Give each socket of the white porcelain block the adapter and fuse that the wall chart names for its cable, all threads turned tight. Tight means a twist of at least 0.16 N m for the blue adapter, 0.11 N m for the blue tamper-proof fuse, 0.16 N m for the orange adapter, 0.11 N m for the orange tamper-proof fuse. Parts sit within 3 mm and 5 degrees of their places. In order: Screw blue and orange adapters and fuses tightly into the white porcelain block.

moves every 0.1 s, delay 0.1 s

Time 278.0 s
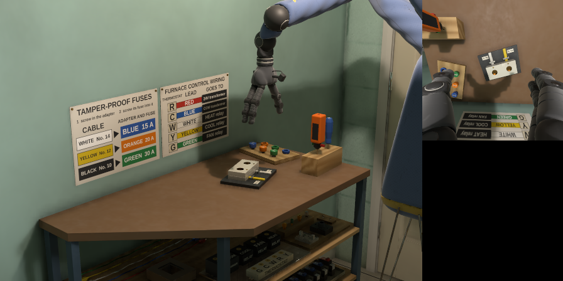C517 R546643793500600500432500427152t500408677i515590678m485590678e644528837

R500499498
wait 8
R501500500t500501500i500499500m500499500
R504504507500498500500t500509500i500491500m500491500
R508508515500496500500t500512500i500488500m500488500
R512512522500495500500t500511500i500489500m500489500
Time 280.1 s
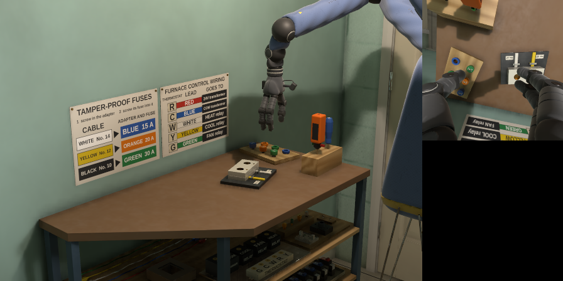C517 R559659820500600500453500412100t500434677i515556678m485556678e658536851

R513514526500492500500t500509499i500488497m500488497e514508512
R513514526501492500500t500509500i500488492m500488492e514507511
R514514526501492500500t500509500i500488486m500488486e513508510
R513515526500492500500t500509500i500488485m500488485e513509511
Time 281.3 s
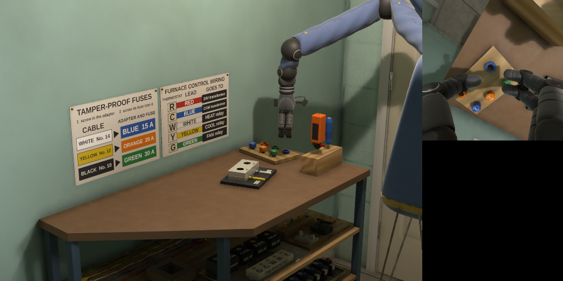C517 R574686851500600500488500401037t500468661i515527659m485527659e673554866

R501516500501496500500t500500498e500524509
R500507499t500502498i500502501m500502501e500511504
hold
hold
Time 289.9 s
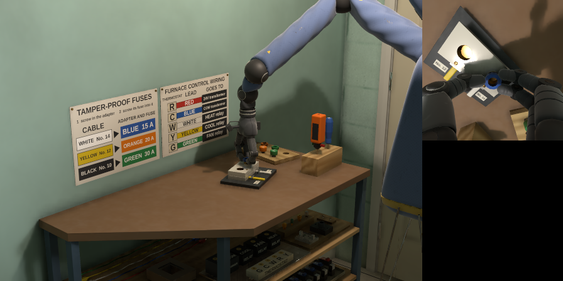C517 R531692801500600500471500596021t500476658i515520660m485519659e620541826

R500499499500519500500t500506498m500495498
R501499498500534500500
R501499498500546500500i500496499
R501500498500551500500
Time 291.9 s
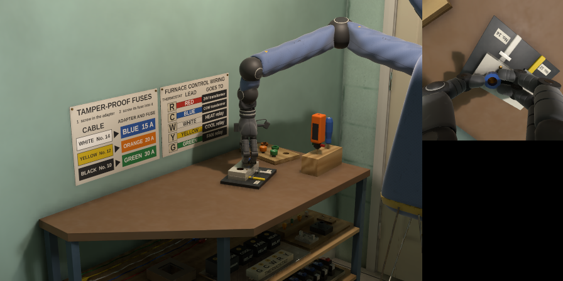C517 R531692801500600500494500400021t500475659i515519660m485518659e625578849

R499500496500549499500
R498500497500548500500
R499500497501548500500e498516502
R499500497501548500500
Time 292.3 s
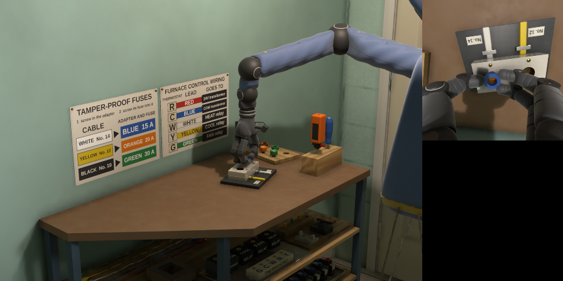C517 R531692801500600500423500436021t500475659i515518660m485518659e625584851

R498499497500546500500e498499498
R499499497500544500500e498494497
R499499497500543500500
R499500498500543500500e498512501
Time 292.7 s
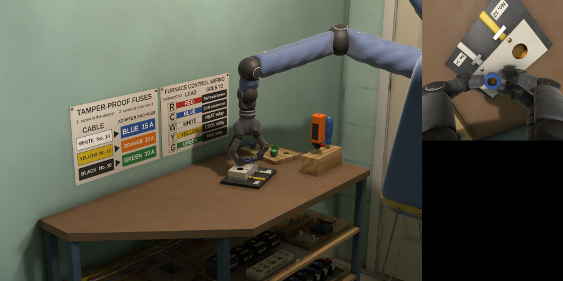C517 R531693801500600500401500489021t500475659i515518660m485518659e625585851

R499499498500543500500e498508500
R499499497501539500500e498493497
R499499497501533500500e498480494
R499499498500522500500e498480494
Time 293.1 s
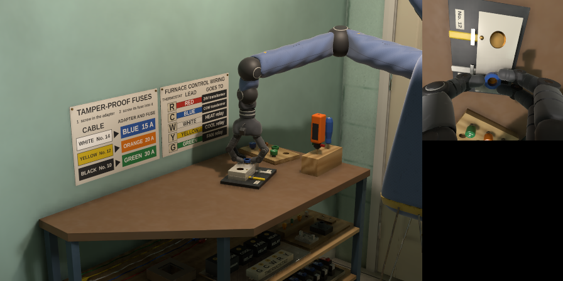C517 R531693801500600500411500545021t500475659i515519660m485519659e625582850

R499499498500510500500
hold
hold
hold
R500499499500500500500
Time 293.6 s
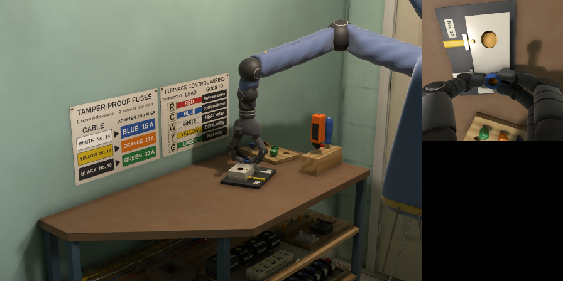C517 R531693801500600500415500553021t500475659i515519660m485519659e625579849

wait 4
R500499499
hold
hold
R500499498t500505498i500498499m500497499e499496498
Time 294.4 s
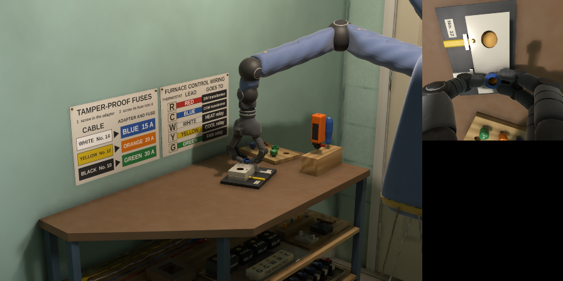C517 R532693802500600500415500553021t500475659i515519660m485519659e625579849

R499499498500498500500t500501500i500499500m500499500e498492496
R499499498500496500500t500499500i500501500m500501500e498491496
R500499497500493500500t500498500i500502500m500502500e498488495
R500498497500483500500t500497500i500504500m500504500
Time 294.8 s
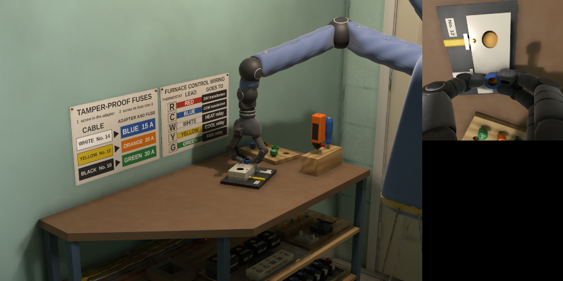C517 R531693801500600500413500550023t500474659i515520660m485519659e624574848

R501497498500472500500t500495500i500506500m500506500
R501496498500461500500i500506500m500507500e499488495
R501496498500453500500t500499499e499485494
R500496498500450500500e498483492
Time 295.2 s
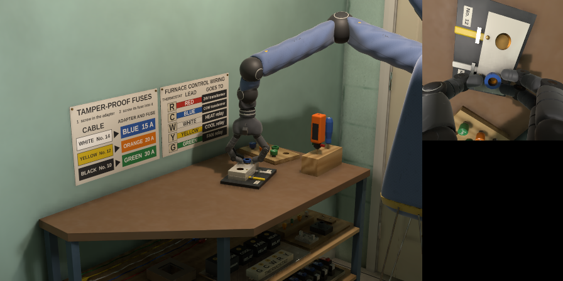C517 R532692801500600500400500495034t500469659i515526660m485527660e624568845

R500497500500451500500t500502500m500501501e498483492
R500497500500452500500e499492496
R500498499500455501500
R500499499500457500500m500499500
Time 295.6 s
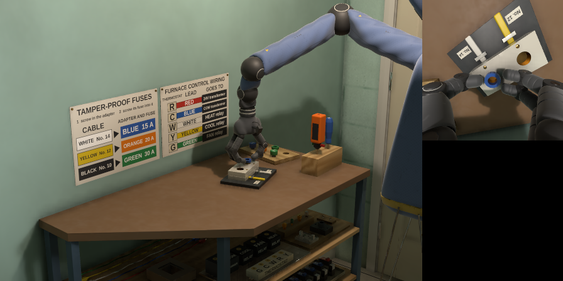C517 R532691801500600500427500432034t500471659i515527660m485528660e624563843

R500498499500455500500e496486490
R499498498500452500500
R499498499500450500500e496483488
R500499499500450500500
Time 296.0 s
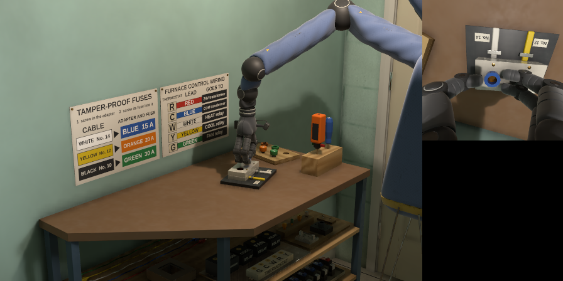C517 R531691801500600500480500402033t500471659i515527660m485527660e623556838

R500499499500450500500e496483487
R500499498500449500500
R499498498500448501500
R499498498500448501500e495483484
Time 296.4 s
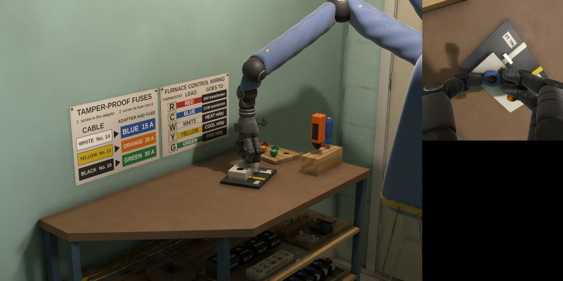C517 R531691801500600500553500415033t500471659i515527660m485527660e621548833

R500498499500448500500
R500498499500448500500e494483481
R500499498500448500500
R500498499500448500500e494484479
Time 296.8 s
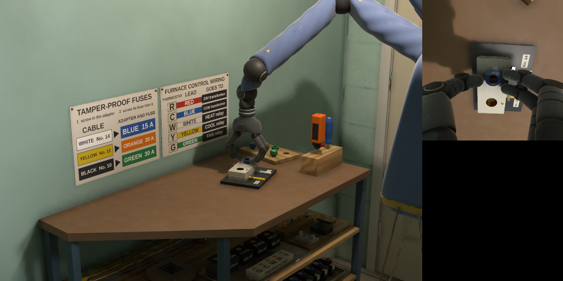C517 R531691801500600500597500477033t500471659i515527660m485527660e619539824

R500498498500448500500
R500498498500448500500
R501499498500448500500e493485478
R501499498499447500500
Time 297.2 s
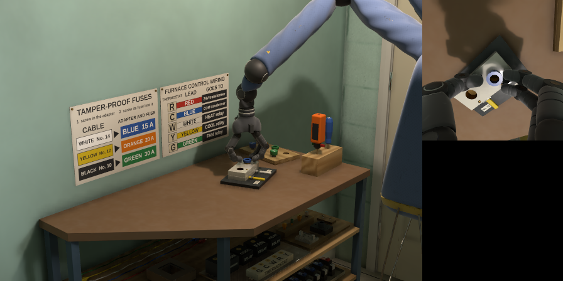C517 R531691801501600500580499561033t500471659i515527660m485527660e616532814

R500498498499447501500e493487475
R500498499500448501500
R501498499500451500500e495495486
R501498498500459500500e499504504
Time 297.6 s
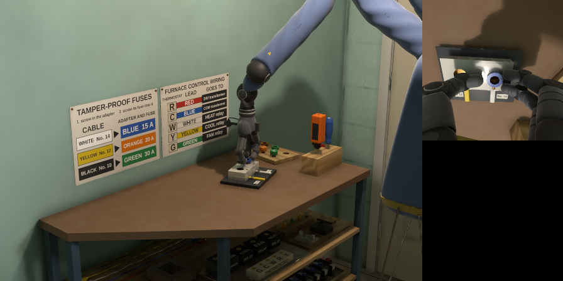C517 R531691800500600500515500599033t500471659i515527660m485527660e614526804

R500499500500469500500e502509515
R501499500500481500500
Re499506506
R500499497
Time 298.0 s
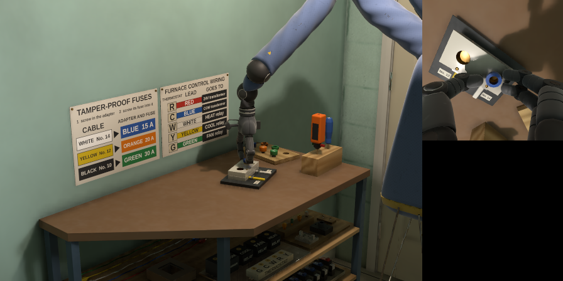C517 R531691801500600500484500599033t500471659i515527660m485527660e615527808

hold
Rt500502500i500497500m500497500
R500500499t500505500i500495500m500495500
R500501499i500495500m500495500e499509509
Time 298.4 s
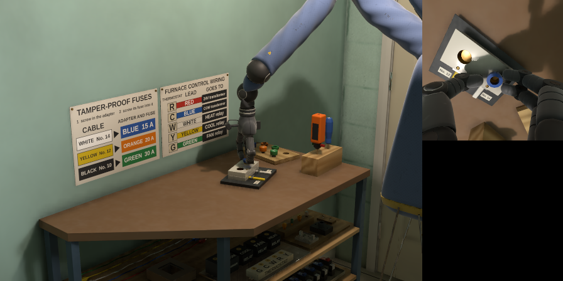C517 R531691800500600500485500599029t500473659i515525660m485525660e615528808

R500500499500501500500t500504500i500495500m500495500e501511513
Rt500503500i500495500m500500499e501510513
R500499498500502500500i500501500e500510512
R500499498500504500500t500500499i500499499m500498499e500511512
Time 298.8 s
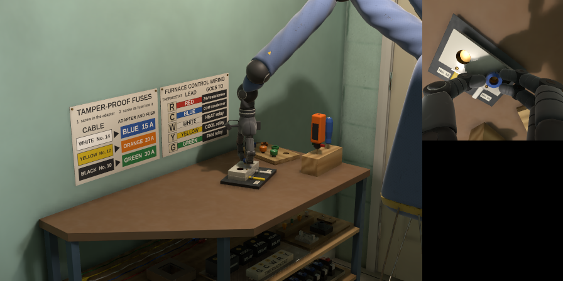C517 R531691801500600500486500599023t500477659i515521661m485523660e617531813

R500499498500507500500t500504497i500495497m500493498e500510510
R500499499500511500500t500507495i500491496m500489496
R500499498501521500500t500508495i500491496
R500499497501531500500t500509495i500491496m500489495
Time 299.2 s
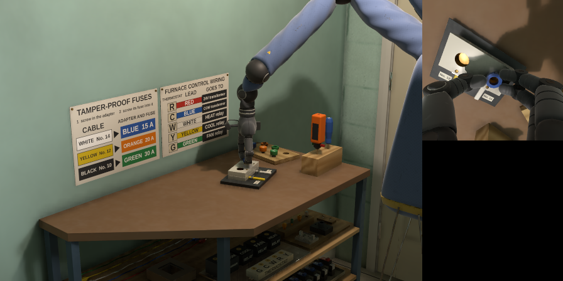C517 R531692801500600500505500600021t500478658i515521660m485523660e618534817

R500499497500541500500t500510494i500490495m500488494
R500499497500549500500t500511494i500489495m500487494
R500499497500552500500
R500499497500553500500e502522519
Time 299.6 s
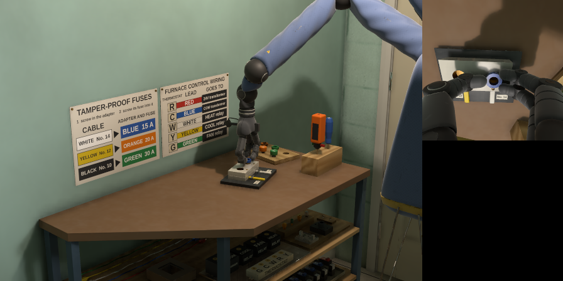C517 R531692801500600500559500581021t500478658i515521660m485523660e620541826

R500499497500552500500
R500499496500552500500
R500500496500553500500e502523517
R500500496500553500500e501522515
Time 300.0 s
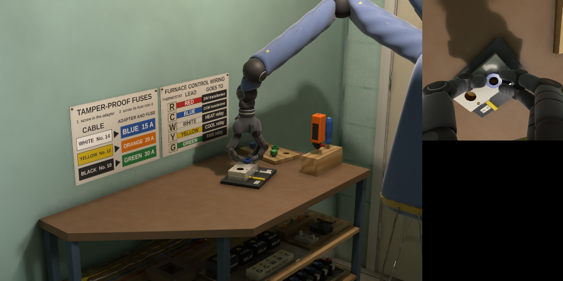C517 R531692802500600500599500516021t500478658i515520660m485523660e622549834

R500499496500552500500e501523514
R500500496500551500500e501524514
R500500496500552500500e500523512
R499500496500553500500e500522511
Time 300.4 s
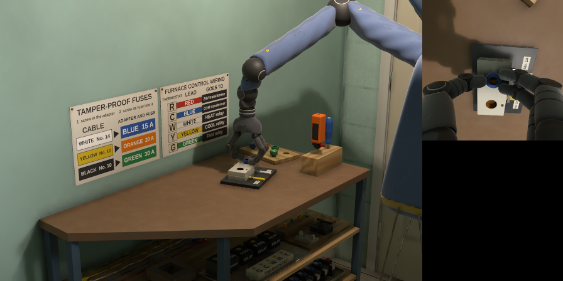C517 R531692802500600500577500436021t500478658i515520660m485522660e623557840

R499499496500553500500e500523511
R499499496500551500500e500523510
R499500496500551500500e500521509
R499500496500550500500e500520508
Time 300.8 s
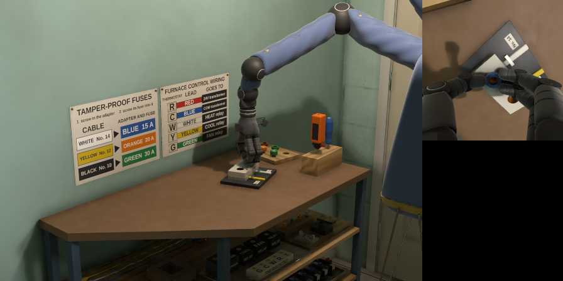C517 R532692802500600500520500402021t500477658i515520660m485522660e624566844

R498499497500550500500e499521507
R499499497500550500500
R499499497500550500500e500519506
R499499497500550500500
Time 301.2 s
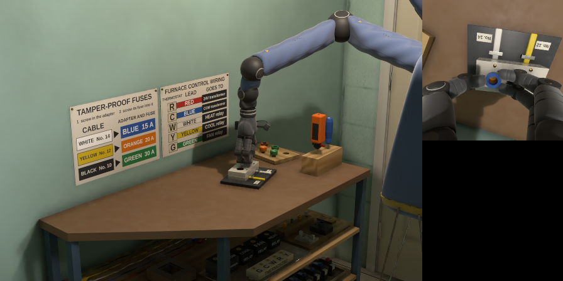C517 R532692802500600500449500414021t500477658i515519660m485521660e625573847

R499499497500550500500
R499499498500550500500e499517504
R499499498500549500500
R500499498500550500500
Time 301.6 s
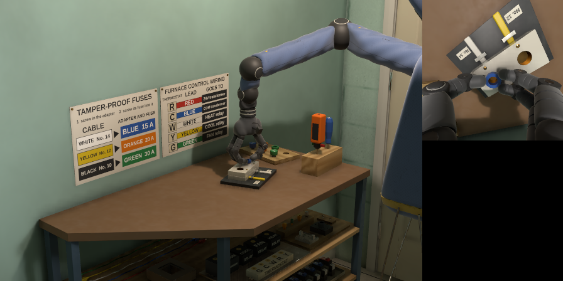C517 R532692801500600500402500480021t500477658i515519660m485521660e625580849

R500499498500547500500e500512503
R500499498500539500500e498494497
R500499498500527500500e498483494
R500499498500514500500
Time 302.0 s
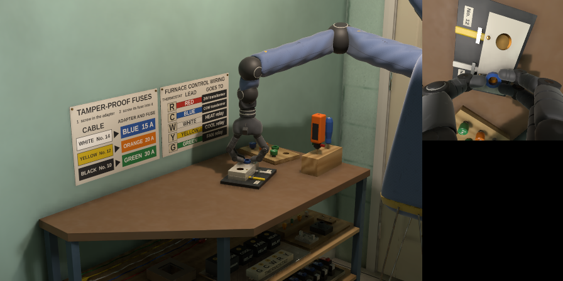C517 R532692801500600500406500533021t500477658i515519660m485522660e625578849

hold
hold
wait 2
R501499498
hold
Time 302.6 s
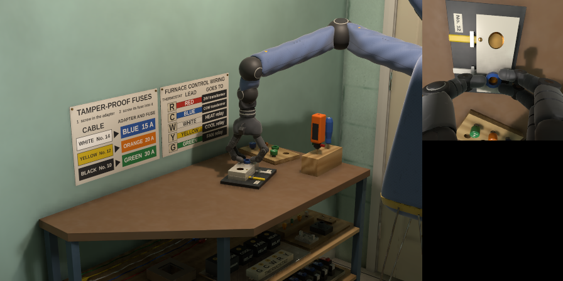C517 R532692801500600500408500540021t500477658i515520660m485522660e625578849

hold
Rt500507496i500493496m500492496e499495498
R501499498500498500500t500502499i500498499m500498499e498490496
R501499498500497500500t500499500i500501500m500501500e498489495
R501499498500493500500t500497500i500503500m500502500e499490496
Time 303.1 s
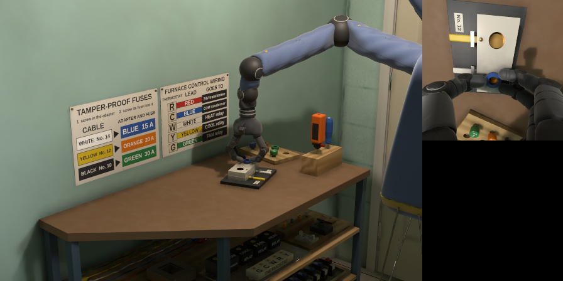C517 R532692801500600500408500538022t500477658i515520660m485522660e625574848

R501499498500483500500t500496500i500504500m500504500
R500499499500471500500t500495500i500506500m500505500e498490495
R500499499500461500500i500505500m500505500
R500498499500454500500t500498501m500502500e498485493
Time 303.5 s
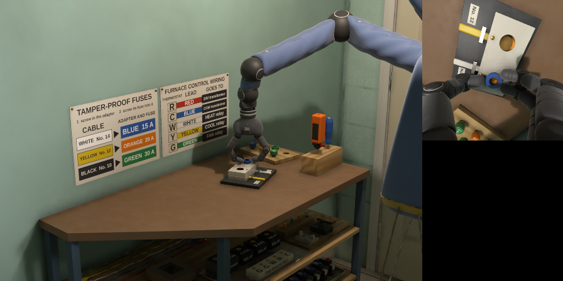C517 R532692801500600500400500490032t500472658i515526660m485528660e624569845

R500498499500453500500
R500499499500456500500
R500499500500456501500e499495497
R500499500500453501500
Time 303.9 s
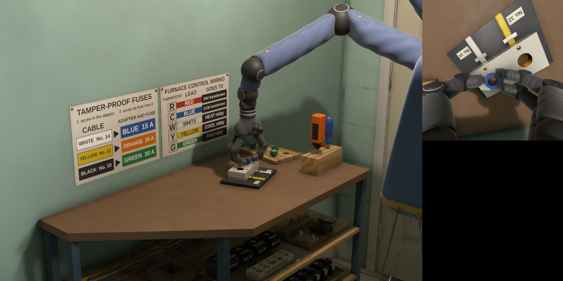C517 R532692801500600500428500430033t500471659i515527660m485528660e624563843

R500499499500452500500
R499498498500450500500e495484488
R499498498500450500500
R500498499500450500500e496483487
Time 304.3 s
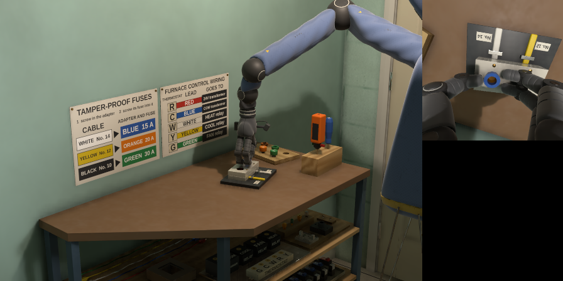C517 R532692801500600500486500401033t500471659i515527660m485528660e623556839

R500499499500451500500
R499499499500449500500e495483485
R499498498500448500500
R499498498500448501500e495482483
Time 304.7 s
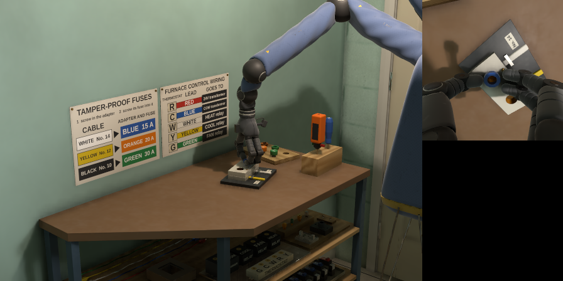C517 R531692801501600500565500424033t500471659i515527660m485528660e621548832

R500498498500448501500
R500498499500447500500
R500499498500447500500e493484480
R500499498500448500500
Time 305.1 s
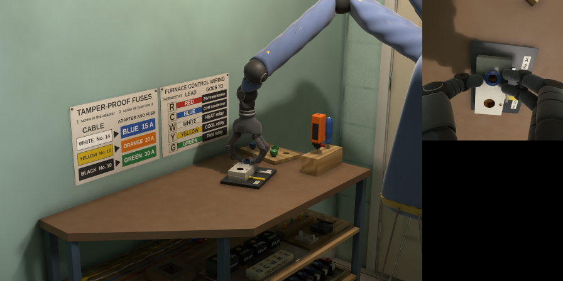C517 R531692801500600500599500483033t500471659i515527660m485528660e619539824

R501499498500448500500
R501498498500448500500e493485479
R500498498500448501500
R500498498500448501500e493486476
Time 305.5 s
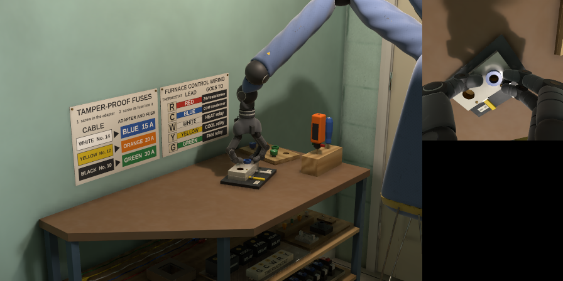C517 R531692800500600500582500557033t500471659i515527660m485528660e616532814

R501499499500448500500
R501498499500448500500
R500498499500449500500e495496487
R501499498500452500500e497501497
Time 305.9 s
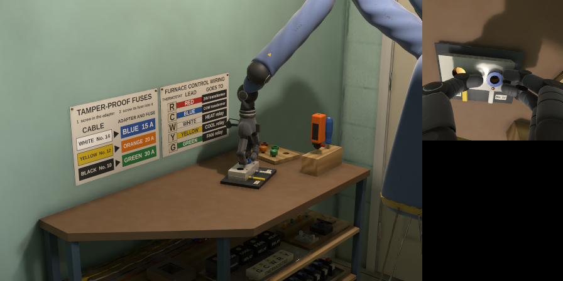C517 R531692800500600500518500598033t500471659i515527660m485528660e614527804

R501500499500459500500e500506507
R501499499500467500500e501509514
R500499499500480500500e501509513
R500499499500492500500
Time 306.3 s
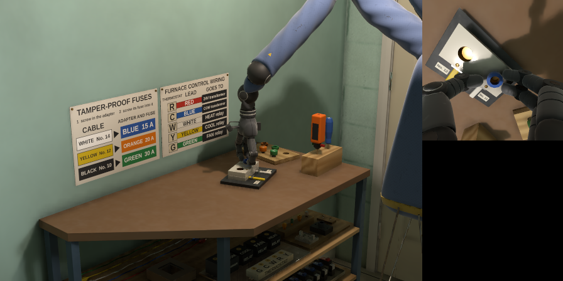C517 R532692800500600500469500595033t500471659i515527660m485528660e615528808

R500499498
hold
Rt500503500i500498500m500498500
Rt500507500i500495500m500495500e499506505
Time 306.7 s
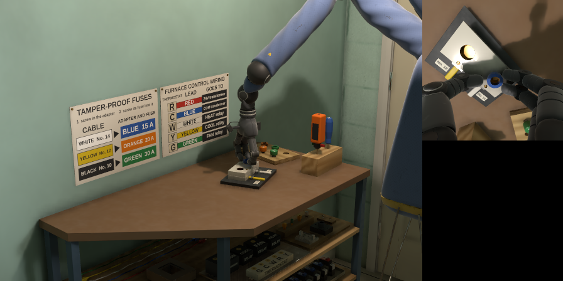C517 R532692800500600500469500595031t500473659i515526660m485527660e615528808

Rt500506500m500495500e500508509
R500499499500501500500i500495500m500499500e501509511
R500498498t500502500i500495500m500501500e501509511
R500499498500502500500t500497500i500495500e500510511
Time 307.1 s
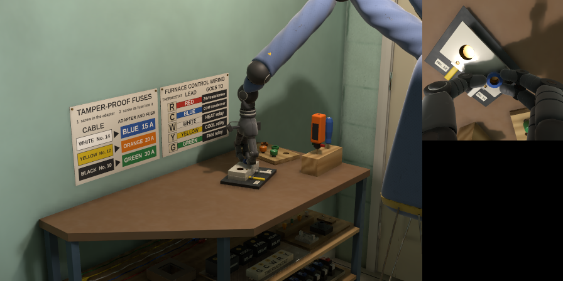C517 R532692800500600500469500595024t500477659i515522661m485525661e616530812

R500499498500504500500t500501498i500497498m500495498e500511512
R500499498500507499500t500506496i500493496m500491497e501514516
R501499498500511499500t500512493i500489493m500487494e503519521
R501499497500519500500i500489494
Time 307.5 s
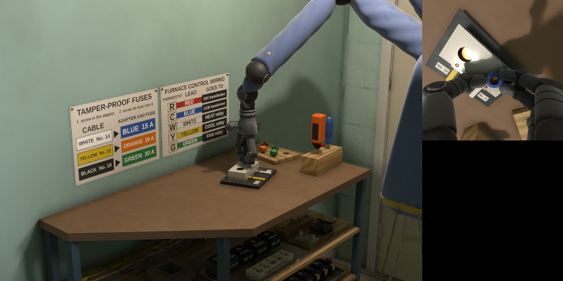C517 R531692800500600500479500598021t500479657i515521660m485524660e618535819

R501499497501529500500t500511495i500488494m500486494
R501499497501540500500
R500499497500548500500
R501500497500552500500i500487494
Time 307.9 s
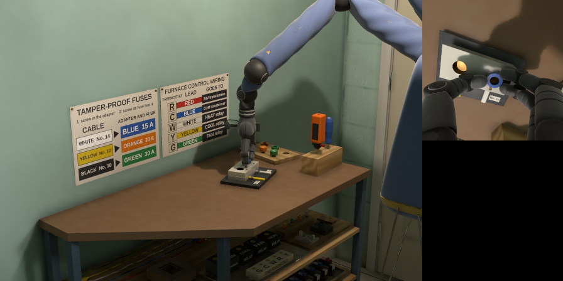C517 R531692801500600500542500591021t500479657i515521661m485524660e620542826

R501500497500554500500
R501500497500554500500
R501500496500553500500e501523516
R501500496500553500500e500522513
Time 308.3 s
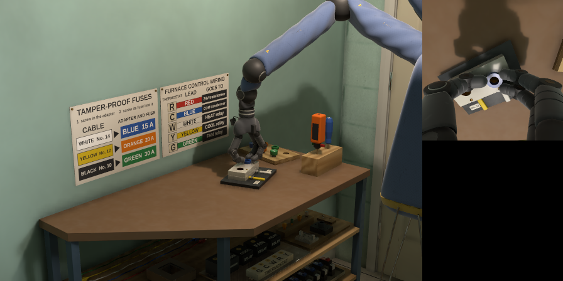C517 R531692802500600500594500534021t500479657i515521661m485524661e622551835

R501500496500553499500e500523513
R501500496500553499500e500524513
R500500495500552500500e499523511
R500500495500551500500
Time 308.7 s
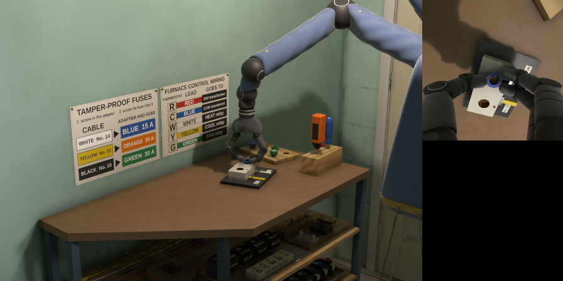C517 R531692802500600500594500467021t500478657i515521661m485523661e623559840

R500500495500551500500
R500500496500550499500
R499500496500550499500e498519506
R499500496500551500500e499518506
